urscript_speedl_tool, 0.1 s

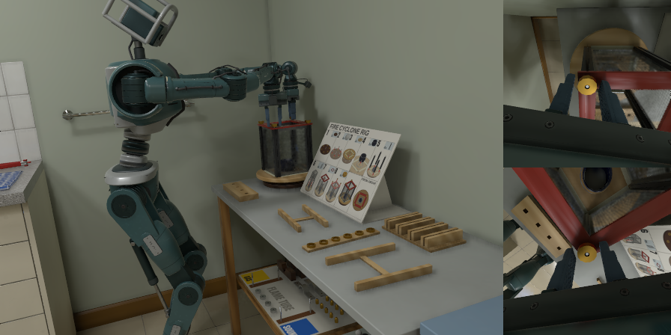R 73 224 1698, 1 100 0, 100 -1 0, 35. L 164 224 1890, 0 100 0, 12 0 -99, 35. Base. Camera 1251, -2 23 97, 100 8 0

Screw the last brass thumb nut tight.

speedl(in_tool([0.000, 0.000, 0.000, 0.00, 0.02, -2.13]), a=5) # right
rq_move(174) # right
speedl(in_tool([0.001, 0.000, -0.003, -0.03, 0.03, -2.18]), a=5) # left
rq_move(174) # left
set_base([0.000, 0.000, 0.00])
